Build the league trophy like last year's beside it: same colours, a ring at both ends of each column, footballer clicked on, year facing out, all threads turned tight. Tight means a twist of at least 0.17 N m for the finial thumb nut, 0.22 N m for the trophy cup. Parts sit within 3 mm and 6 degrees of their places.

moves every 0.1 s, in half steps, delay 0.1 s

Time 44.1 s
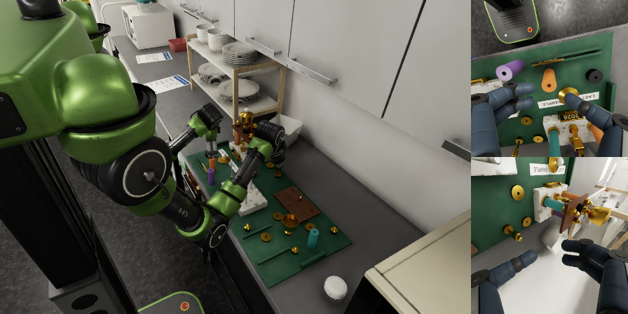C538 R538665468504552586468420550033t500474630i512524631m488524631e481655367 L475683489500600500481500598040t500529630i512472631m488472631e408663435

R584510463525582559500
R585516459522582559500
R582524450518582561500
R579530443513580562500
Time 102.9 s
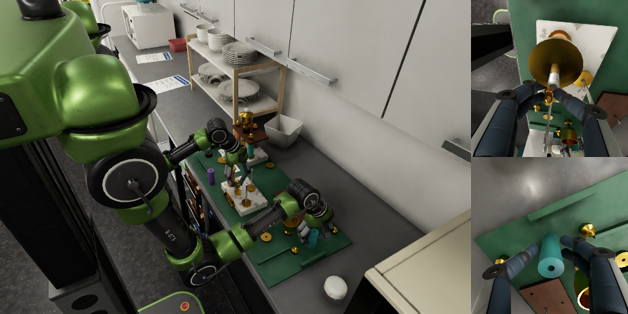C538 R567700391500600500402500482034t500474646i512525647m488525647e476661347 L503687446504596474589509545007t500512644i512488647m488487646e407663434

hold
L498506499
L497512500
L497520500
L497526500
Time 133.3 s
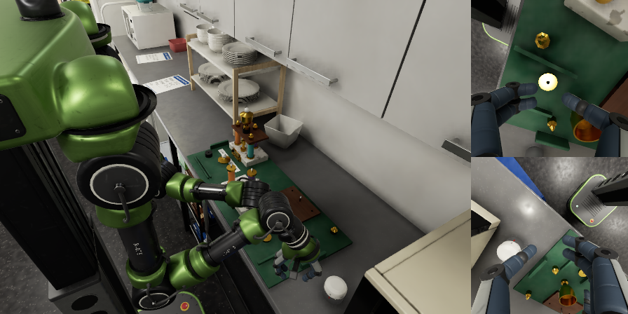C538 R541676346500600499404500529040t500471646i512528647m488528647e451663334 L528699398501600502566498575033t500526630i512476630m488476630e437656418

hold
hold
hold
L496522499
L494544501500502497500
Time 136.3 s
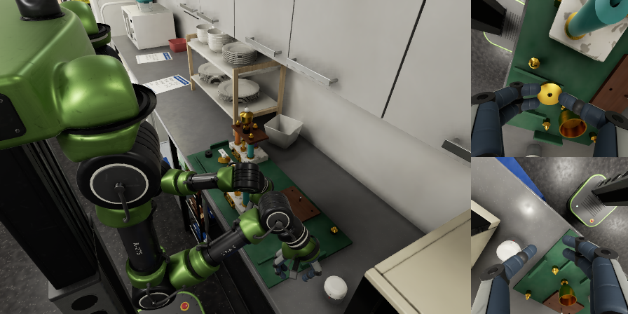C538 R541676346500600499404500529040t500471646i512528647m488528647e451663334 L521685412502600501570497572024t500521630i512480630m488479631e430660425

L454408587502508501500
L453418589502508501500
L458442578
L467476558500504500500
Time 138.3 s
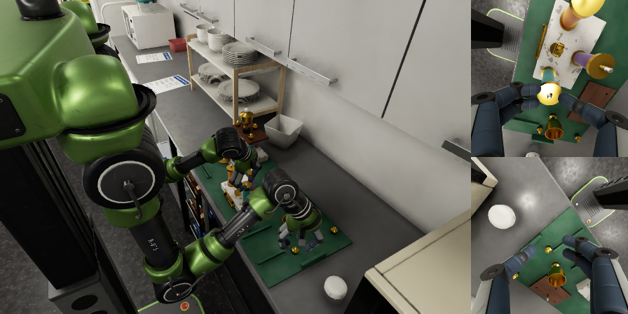C538 R548673374500600499400500506040t500471646i512528647m488528647e466663341 L511678432504600500574497568024t500521630i512480630m488479631e419662431

R530524638503464500500
R530528638503464500500
R532532637503464500500 L498500499
R532534637503466500500
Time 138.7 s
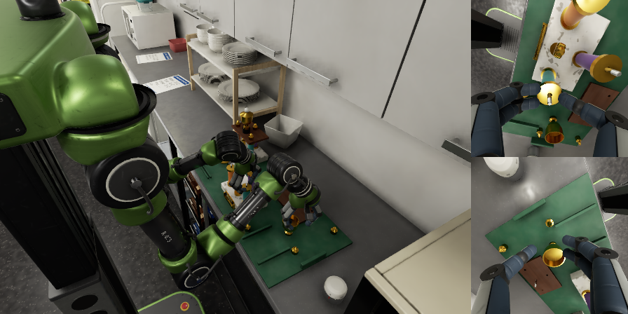C538 R553677394500600499401500487040t500471646i512528647m488528647e474661349 L511680432504600500574497568024t500521630i512480630m488479631e419662431

R532538637503466500500
R531544634501466498500
R531550631501466498500
R529558623501468498500
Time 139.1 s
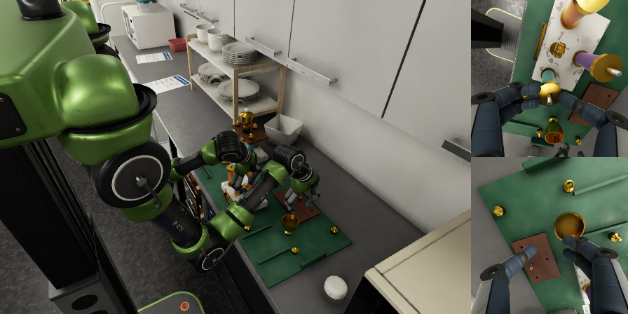C538 R558684417500600499405500468040t500471646i512528647m488528646e482657359 L511680432504600500574497568024t500521630i512480630m488479631e419662431

R524562609503472500500
R517560577503480500500
R509550543503488500500
R504532515
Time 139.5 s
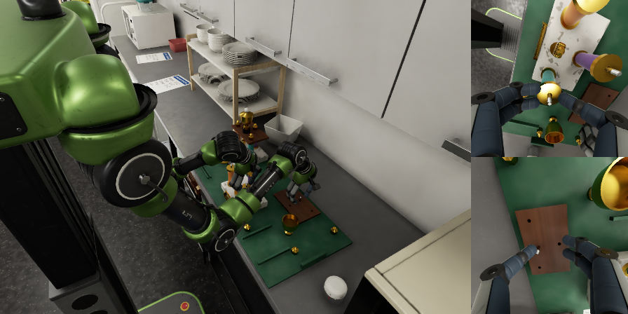C538 R562694434500600499411499454040t500471646i512528647m488528646e486653366 L511680432504600500574497568024t500521630i512480630m488479631e419662431

R500516503
hold
hold
hold
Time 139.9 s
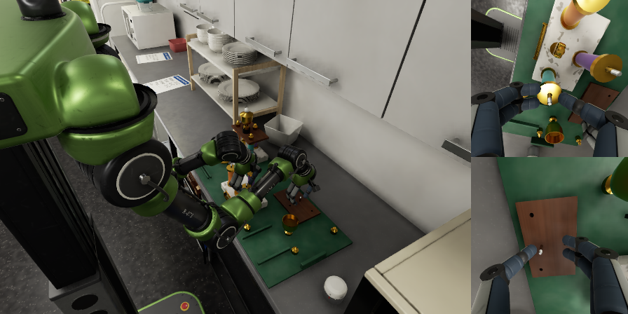C538 R563697436500600500412500453040t500471646i512528647m488528646e486653366 L511680432504600500574497568024t500521630i512480630m488479631e419662431

hold
hold
hold
R500498497
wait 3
Rt500496500i500504500m500504500
Rt500487500i500512500m500513500
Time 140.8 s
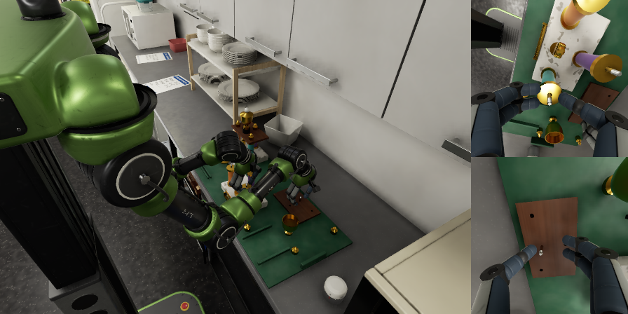C538 R563697435500600500412500453040t500471646i512528647m488528647e486653366 L511680432504600500574497568024t500521630i512480630m488479631e419662431

Rt500479500i500520500m500521500
Rt500474500i500526500m500526500
Rt500473500i500528500m500527500
Rt500473499i500524500m500528499
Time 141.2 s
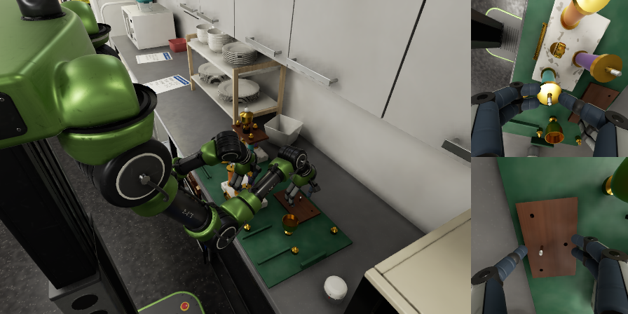C538 R563697435500600500412500453085t500448646i512550647m488550647e486653366 L511680432504600500574497568024t500521630i512480630m488479631e419662431

Rm500519499
Rt500490499i500511499
Rm500503500
Rt500504500i500496499m500495500 Lt500496498m500504499
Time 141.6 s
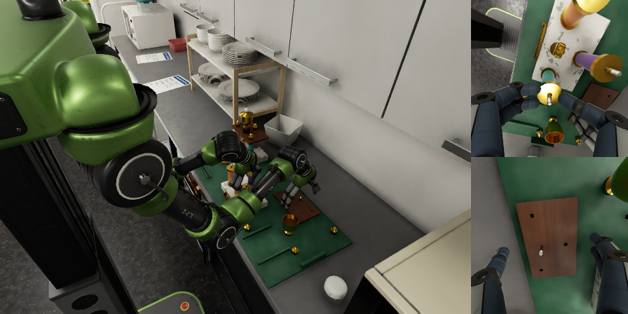C538 R563697435500600500412500453126t500425645i512573647m488574646e486653366 L511680432504600500574497568024t500521630i512480630m488479631e419662431

Rt500506500i500495500 Lt500499499i500501499m500501499
Rm500495500 Lt500501500i500499500m500499500
Rt500501500m500499500 Lt500502500i500497500m500498500
Rt500508502i500494501m500494501 Lt500504500i500496500m500496500
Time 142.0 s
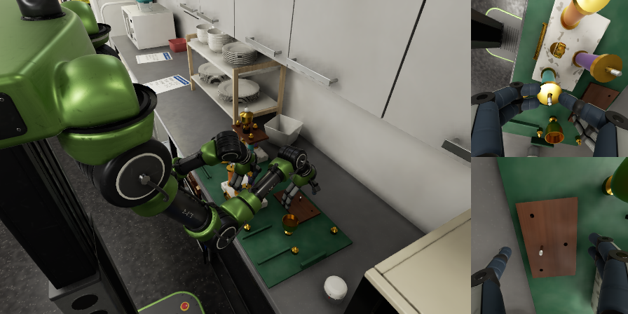C538 R563697435500600500412500453120t500431645i512568647m488568647e486653366 L511680432504600500574497568025t500521629i512480630m488479631e419662431

Rt500502500i500498500m500498500 Lt500508500i500493500m500493500
Rt500507501i500496501m500495501
Rt500498499i500501499m500501499
hold
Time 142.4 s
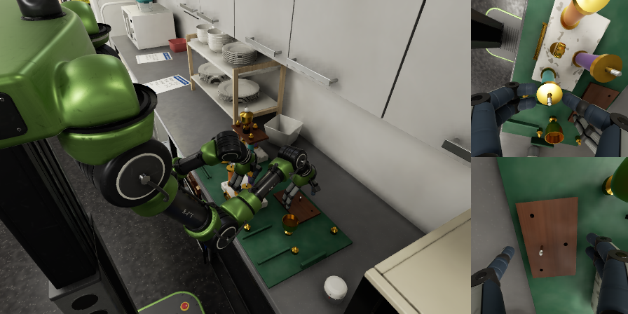C538 R563697435500600500412500453111t500436646i512564647m488564647e486653366 L511680432504600500574497568039t500529630i512473630m488472631e419662431

hold
R497502498m500501500 L498498499
R496524499 L498488499
R496546499 L495476504
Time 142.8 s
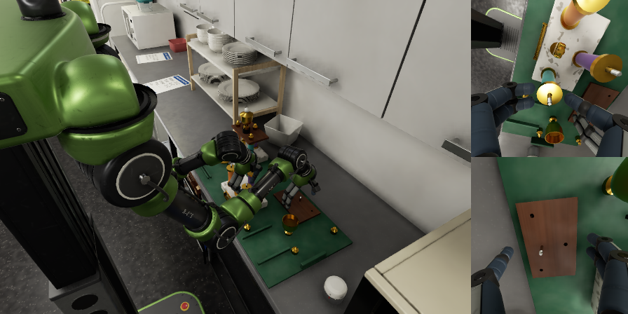C538 R563697435500600500412500453116t500433646i512566646m488566646e486653366 L511680432504600500574497568040t500529630i512472630m488472631e419662431

R496552499 L480464522500494500500
R496542499 L464460545500488500500
R496524499 L445464569500482500500
L432472587499480502500
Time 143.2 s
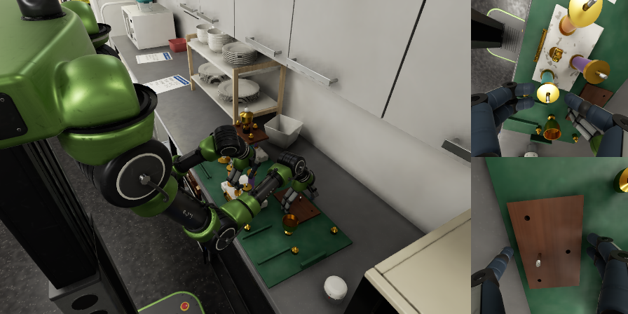C538 R562705435500600500412500453116t500433646i512566646m488566647e486653365 L508674437504600500571497570040t500529630i512472630m488472631e418663432

L425480597499478502500
L422488602500476503500
L422494602500474503500
L422498602500474503500
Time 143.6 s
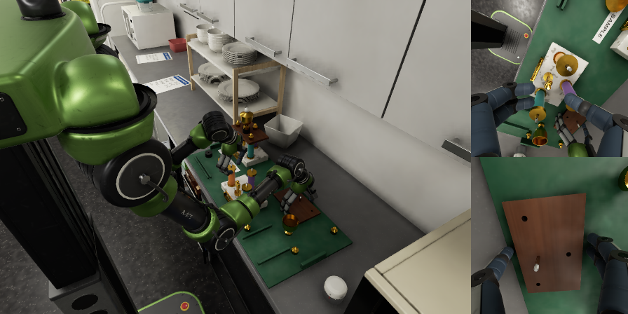C538 R562706435500600500412500453116t500433645i512566646m488566647e486653365 L496671453503600500561498579040t500529630i512472630m488472631e410663434

L422502602500476503500
L422504602500476503500
L420506600500476503500
L420508600500474503500
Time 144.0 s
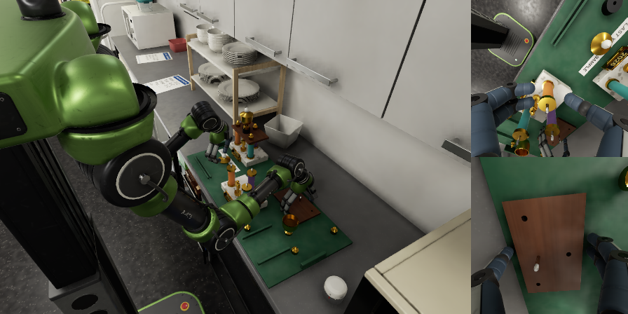C538 R562706435500600500412500453116t500433645i512566646m488566647e486653365 L483671470502600499549499587040t500529630i512472630m488472631e404664433

L423510600500474503500
L423512600500476503500
L425516597502476501500
L430518590502478501500
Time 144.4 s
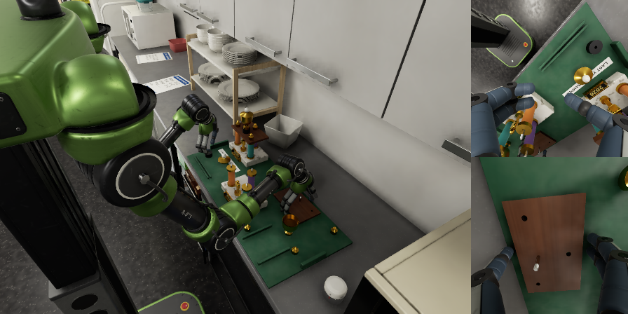C538 R562706435500600500412500453116t500433645i512566646m488566647e486653365 L469674489501600499535501594040t500529630i512472630m488472631e402663431

L444518570502482501500
L461516549502488501500
L479510527
hold
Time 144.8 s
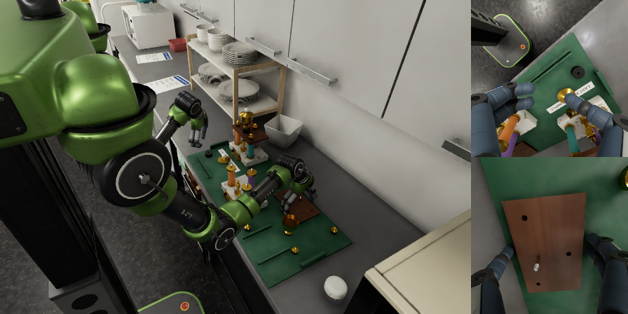C538 R562706435500600500412500453116t500433645i512566646m488566647e486653365 L461677499501600499527501596040t500529630i512472630m488472631e402663431

hold
hold
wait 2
Rt500504500i500495500m500496500
Rt500505500i500494500m500495500
